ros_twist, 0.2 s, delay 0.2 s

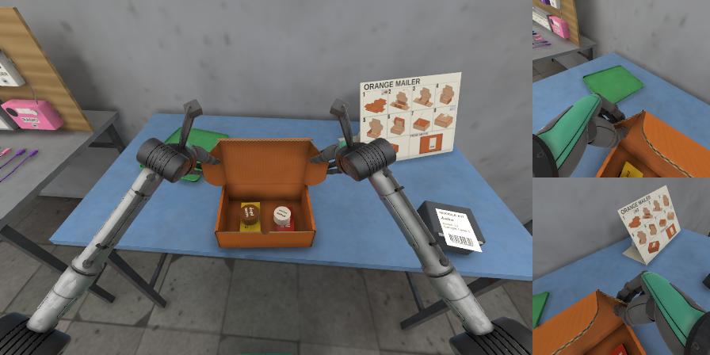R 553 -136 198, 45 56 -70, 67 -73 -15, 0, tips 15 40 124, 21 53 124, 5 54 125, -13 53 122, -27 52 109. L 551 132 196, 45 -54 -71, -66 -74 15, 0, tips 15 -42 123, 21 -56 124, 4 -56 124, -12 -56 122, -27 -56 109. Base. Head 0 43. Camera 104 -1 585, 70 -1 -71, -1 -100 0

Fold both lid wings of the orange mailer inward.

right_twist: {linear: {x: -0.012, y: 0.029, z: -0.001}, angular: {x: 0.23, y: -0.04, z: -0.92}}
right_gripper: {position: 0.000}
right_thumb: {thumb_x: 0.000, thumb_y: 0.000, thumb_z: 0.000}
right_index: {index_x: 0.000, index_y: 0.000, index_z: 0.000}
right_middle: {middle_x: 0.000, middle_y: 0.000, middle_z: 0.000}
right_ring: {ring_x: 0.000, ring_y: 0.000, ring_z: 0.000}
right_little: {little_x: 0.000, little_y: 0.000, little_z: 0.000}
left_twist: {linear: {x: -0.009, y: -0.031, z: 0.000}, angular: {x: -0.24, y: -0.05, z: 0.93}}
left_gripper: {position: 0.000}
left_thumb: {thumb_x: 0.000, thumb_y: 0.000, thumb_z: 0.000}
left_index: {index_x: 0.000, index_y: 0.000, index_z: 0.000}
left_middle: {middle_x: 0.000, middle_y: 0.000, middle_z: 0.000}
left_ring: {ring_x: 0.000, ring_y: 0.000, ring_z: 0.000}
left_little: {little_x: 0.000, little_y: 0.000, little_z: 0.000}
cmd_vel: {linear: {x: 0.000, y: 0.000}, angular: {z: 0.00}}
head: {pan: 0.00, tilt: 0.00}
